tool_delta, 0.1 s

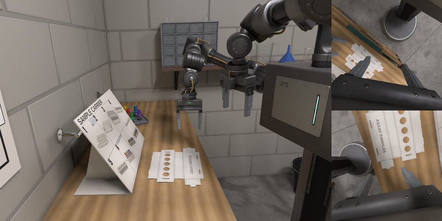R 94 373 906, -1 98 -22, -100 0 4, 80. L 233 231 713, 5 100 7, 47 4 -88, 87. Camera 483, -1 31 95, 100 3 0

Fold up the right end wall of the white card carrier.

R497500520501486500487 L459477545508511467479
